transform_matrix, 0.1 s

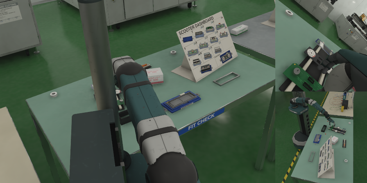R -43 767 68, 0 1 -100, -12 99 1, 55, tips 15 12 124, 24 82 126, 6 82 125. Base. Camera -52 -419 871, 10 83 -56, 98 -16 -7
matrix: -0.993 -0.117 0.000 -0.043 -0.117 0.993 0.013 0.767 -0.002 0.013 -1.000 0.068; gripper: 0.055; thumb: 0.015 0.012 0.124; index: 0.024 0.082 0.126; middle: 0.006 0.082 0.125
base: 0.000 0.000 0.000

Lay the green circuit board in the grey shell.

matrix: -0.993 -0.115 -0.001 -0.044 -0.115 0.993 0.021 0.768 -0.001 0.021 -1.000 0.058; gripper: 0.056; middle: 0.007 0.083 0.125
